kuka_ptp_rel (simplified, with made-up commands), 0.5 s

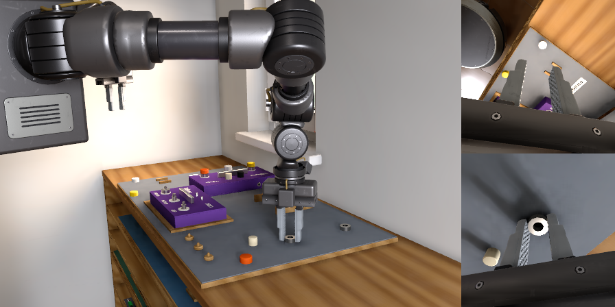R joints 92 47 -124 101 -59 -4 -71, 482 -373 27, -1 0 -100, 55 -83 0, 24. L joints 129 51 -126 118 -76 19 70, 450 375 263, 0 0 -100, 99 14 0, 30. Torso joints 757. Base. Camera -218 -1070 420, 60 77 -21, 78 -62 -4

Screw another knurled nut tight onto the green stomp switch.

R: PTP_REL {A1 8.68, A2 -4.15, A3 0.19, A4 10.45, A5 -4.46, A6 2.62, A7 -9.71}
R: GRIP(0.3)
L: PTP_REL {A1 0.21, A2 -0.02, A3 -0.01, A4 -0.33, A5 -0.18, A6 0.33, A7 -0.34}
SET_torso({t1 -2.6})
